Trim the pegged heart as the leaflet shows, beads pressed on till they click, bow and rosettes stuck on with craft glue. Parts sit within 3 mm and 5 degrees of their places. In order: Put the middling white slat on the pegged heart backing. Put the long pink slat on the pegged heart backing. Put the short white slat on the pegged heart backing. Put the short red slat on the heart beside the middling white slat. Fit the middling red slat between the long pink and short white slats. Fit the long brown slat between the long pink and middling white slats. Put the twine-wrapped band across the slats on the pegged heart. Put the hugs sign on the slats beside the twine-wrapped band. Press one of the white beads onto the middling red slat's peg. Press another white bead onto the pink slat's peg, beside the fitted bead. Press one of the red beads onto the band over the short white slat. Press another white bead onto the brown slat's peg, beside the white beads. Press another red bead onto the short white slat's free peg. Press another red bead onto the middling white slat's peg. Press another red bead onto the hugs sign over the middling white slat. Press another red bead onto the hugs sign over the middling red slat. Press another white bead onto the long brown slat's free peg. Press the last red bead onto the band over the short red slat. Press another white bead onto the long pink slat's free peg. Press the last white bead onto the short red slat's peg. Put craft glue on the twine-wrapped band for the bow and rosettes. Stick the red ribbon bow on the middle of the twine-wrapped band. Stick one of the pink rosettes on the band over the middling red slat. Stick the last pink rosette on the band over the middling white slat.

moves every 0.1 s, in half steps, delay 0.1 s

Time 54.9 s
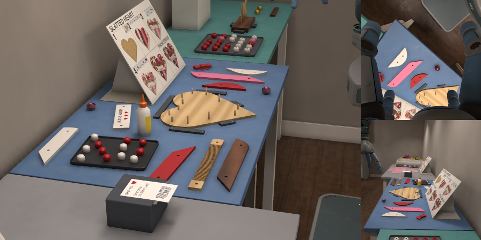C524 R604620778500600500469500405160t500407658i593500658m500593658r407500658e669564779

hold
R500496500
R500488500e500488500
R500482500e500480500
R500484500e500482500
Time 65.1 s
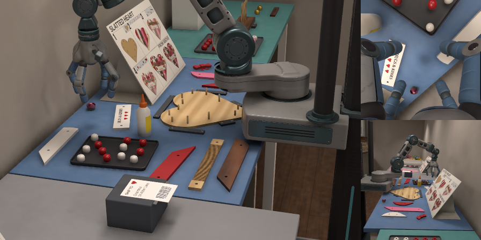C524 R433661658502600500410501543090t500446658i555500658m500555658r445500658e503572665

R403558431500564504500
R413554437499558502500
R425548444499550502500
R447534461499536504500
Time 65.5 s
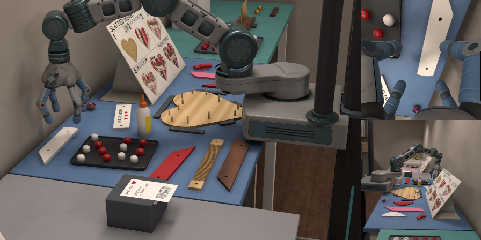C524 R415673645502600500437501578090t500446658i555500658m500555658r445500658e485590656

R465522473499522504500
R481512488499512504500
hold
hold
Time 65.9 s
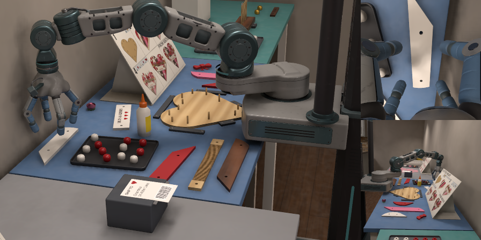C524 R408677640500600500450500586090t500446658i555500658m500555658r445500658e479603653

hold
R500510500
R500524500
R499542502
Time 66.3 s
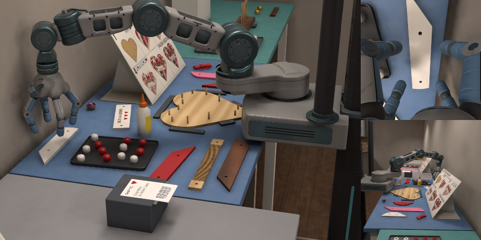C524 R408678640500600500450500586090t500446658i555500658m500555658r445500658e479603653

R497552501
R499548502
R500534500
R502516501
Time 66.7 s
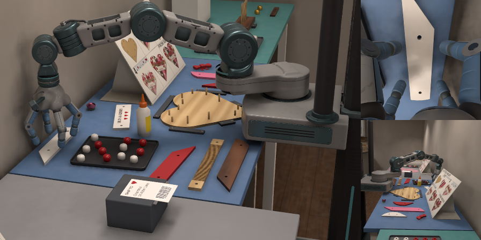C524 R408688640500600500449500586090t500446658i555500658m500555658r445500658e477606653

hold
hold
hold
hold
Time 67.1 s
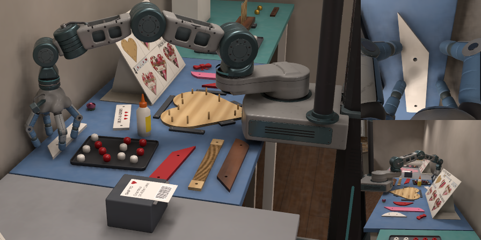C524 R408689640500600500449500586090t500446658i555500658m500555658r445500658e477607653

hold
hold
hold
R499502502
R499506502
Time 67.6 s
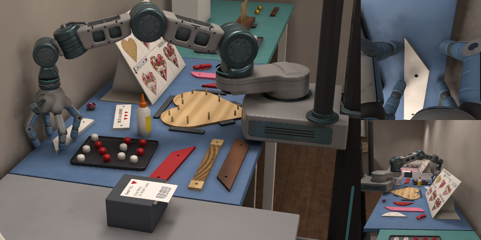C524 R408689640500600500449500586090t500446658i555500658m500555658r445500658e477607653

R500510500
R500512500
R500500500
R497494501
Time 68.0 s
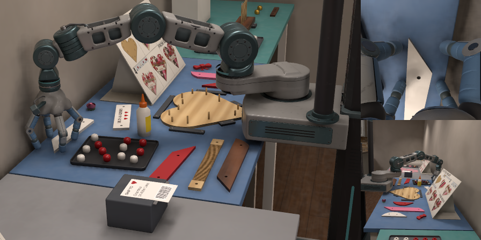C524 R408690640500600500449500586090t500446658i555500658m500555658r445500658e477608653

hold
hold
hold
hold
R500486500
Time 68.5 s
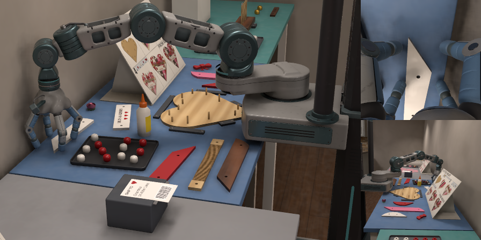C524 R408690640500600500449500586090t500446658i555500658m500555658r445500658e477607653

R501468503
R507446516502502501500
R516436535503508499500
R527450562501514498500
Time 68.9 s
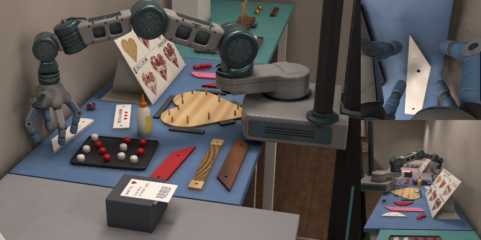C524 R408683641499600500450500586090t500446658i555500658m500555658r445500658e478603653

R533474580501516498500
R528492569500514500500
R519496544500508500500
R510498519501504498500
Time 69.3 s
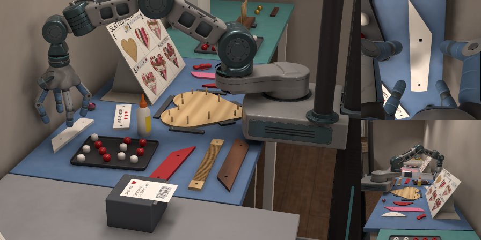C524 R414677655500600500459499591090t500446658i555500658m500555658r445500658e483592660

hold
hold
hold
R500510500
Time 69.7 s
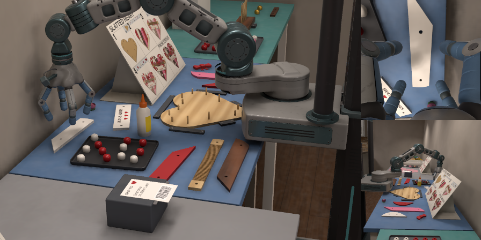C524 R415676658500600501460500592090t500446658i555500658m500555658r445500658e484590662

R500524500
R499544502
R499554502
R501548503
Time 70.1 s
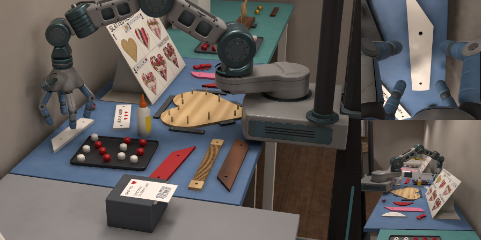C524 R415681658501600501460500592090t500446658i555500658m500555658r445500658e483592661

R502534501
R500516500
hold
hold
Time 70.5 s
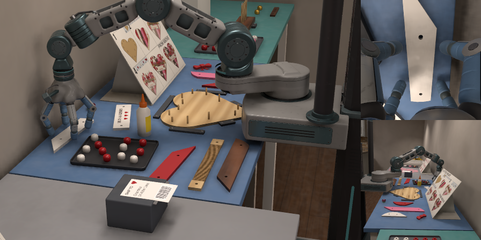C524 R415689658501600501460500592090t500446658i555500658m500555658r445500658e481595661

hold
R500502500
R500506500
R500508500
R502508501
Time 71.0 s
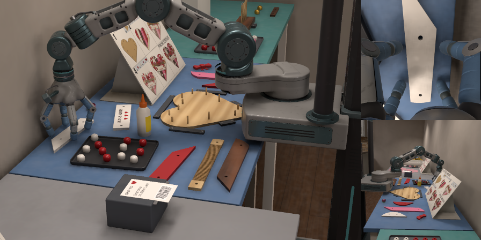C524 R415689658500600501460500592090t500446658i555500658m500555658r445500658e481595661

R502508501
R500508500
R500510500
R500500500
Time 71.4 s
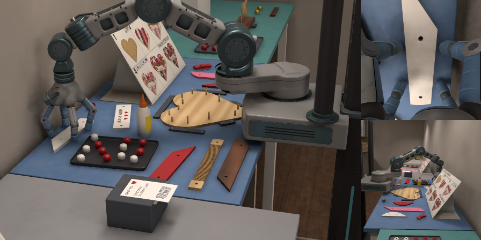C524 R415691658500600500460500592090t500446658i554500658m500555658r445500658e481596662

hold
hold
hold
hold
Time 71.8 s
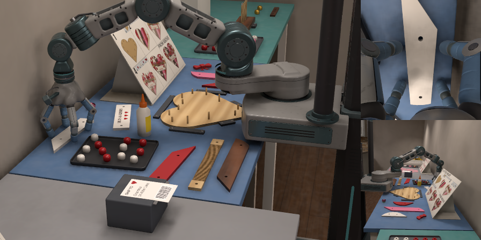C524 R415690658500600500460500592090t500446658i555500658m500555658r445500658e481596662

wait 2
R500500500499500502500t500505500i495500500m500495500r505500500
hold
Rt500505500i495500500m500495500r505500500
Rt500505500i495500500m500495500r505500500
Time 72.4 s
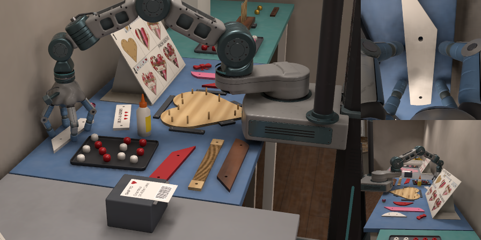C524 R415690658499600500460500592084t500449658i552500658m500552658r448500658e481595662

Rt500505500i495500500m500495500r505500500
Rt500505500i495500500m500495500r505500500
Rt500505500i495500500m500495500r505500500
Rt500501500i495500500m500494500r506500500
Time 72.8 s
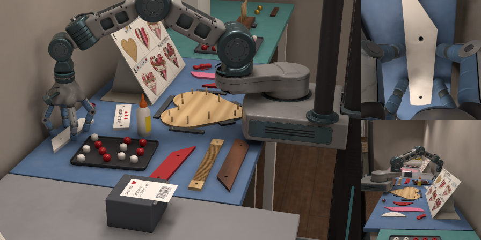C524 R415690658500600500460500592073t500455658i546500658m500546658r453500658e481595662

Rt500501500i499500500m500499500r501500500
Rt500511496i483500495m500483495r516500495
Rt500523492i467500488m500468488r532500488
Rt500530488i457500480m500457480r543500480
Rt500524491i463500483m500463483r538500483
Rt500524491i464500483m500464483r537500483
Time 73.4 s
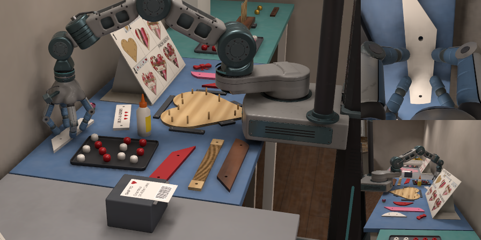C524 R415690658499600500460499592056t500462655i537500656m500537656r462500656e481595662

Ri463500482m500463482r538500482
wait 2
R500494500
R502476501
R511444504498496499500
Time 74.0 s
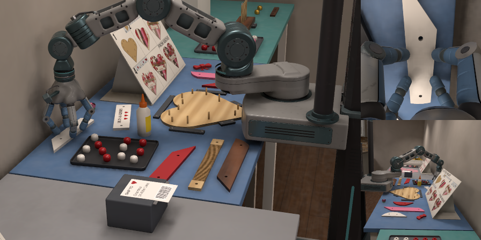C524 R415689658500600500460499592056t500462655i537500656m500537656r462500656e481595662

R527418507498488499500
R556410516500470500500
R586410522501456498500
R602412526501448498500
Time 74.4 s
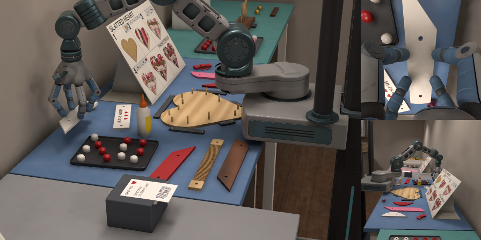C524 R423673660499600500447500585056t500462655i537500656m500537656r462500656e489584663

R605414527501446498500
R609420529501444498500
R613428530501442498500
R621446531499438497500
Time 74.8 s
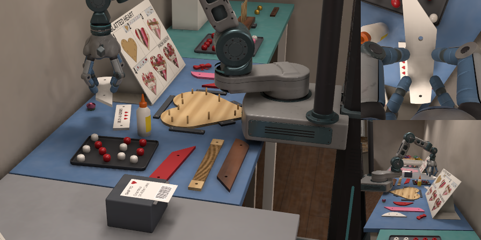C524 R446656666498600500419499558056t500462655i537500656m500537656r462500656e511567666

R627468533500434496500
R630498535501432496500
R629524534501434498500
R623548532501436498500
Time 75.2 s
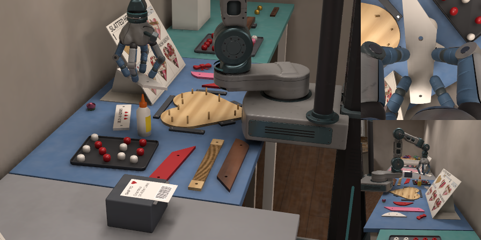C524 R472651672498600500401499515056t500462655i537500656m500537656r462500656e537561671

R609558529500442496500e581514513
R570546519500462496500e540508469
R531524508501482498500e504500424
R519512501501490498500e490494406
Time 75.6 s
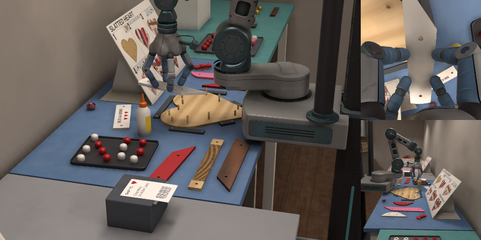C524 R490661678499600499402499481056t500462655i537500656m500537656r462500656e555563671

R521510502501492498500e490496427
R519508506503494499500e493498452
R515508506503494499500e494496467
R514510503501492498500e493496474
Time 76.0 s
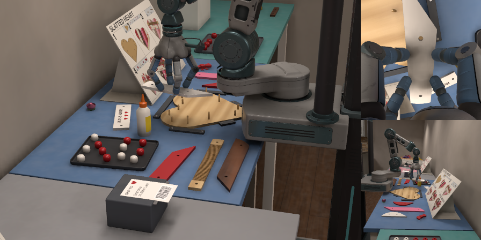C524 R494663678500600499403499475056t500462655i537500656m500537656r461500656e553563656

R514510503500492500500e494498478
R514510503500494500500e496498479
R516508504502494501500e497498481
R516508504502492501500e496498483
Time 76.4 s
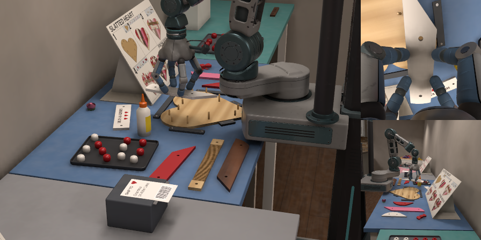C524 R497665679500600499405499470056t500462655i537500656m500537656r461500656e552562652

R516510504500492500500e495498485
R514510503500492500500e494498489
R514510503501492498500e496498490
R517512505501492498500e496498490
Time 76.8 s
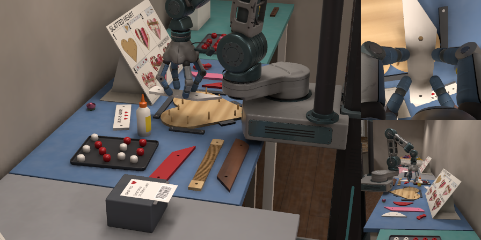C524 R500668679499600499407499464056t500462655i537500656m500537656r461500656e551562648

R533530509500484500500e490498487
R551550514500476500500e483496493
R541550510502480501500
R517538505
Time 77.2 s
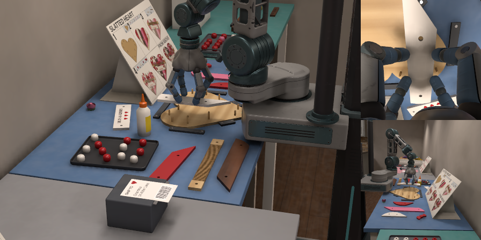C524 R508675681500600498412499453056t500462655i537500656m500537656r461500656e548561647

R504522501
R500508500501500498500
hold
R500498500
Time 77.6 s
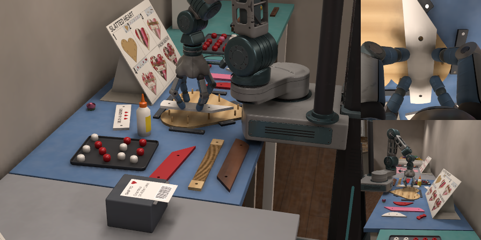C524 R509679682500600499413500451056t500462655i537500656m500537656r461500656e545561649

hold
R500502500
R499506504
R499508504500498500500
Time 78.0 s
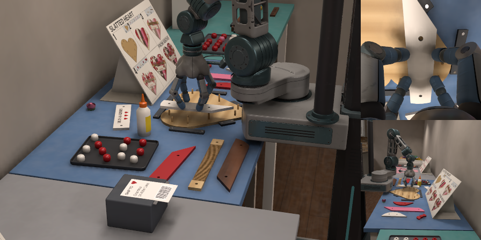C524 R509679682500600499413500451056t500462655i537500656m500537656r461500656e545561649

R501510503
R502510501
R500512500
R500512500e495506502
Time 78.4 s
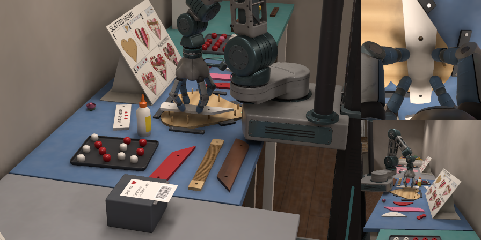C524 R509681682500600499413500450056t500462655i537500656m500537656r461500656e544562651

R500512500e496506500
R500510500e497504503
R499510502e494502504
R500510500e494504504
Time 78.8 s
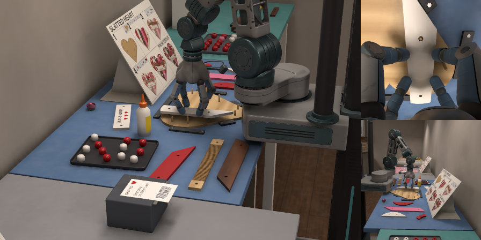C524 R509684682500600499413500450056t500462655i537500656m500537656r461500656e542563652

R501510498
R500512500
R500512500
Re501506503
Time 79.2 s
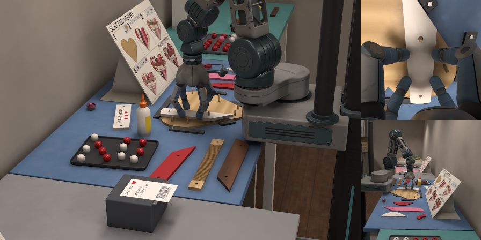C524 R509686682500600499413500450056t500462655i537500656m500537656r461500656e541563653

R500502500
hold
hold
hold
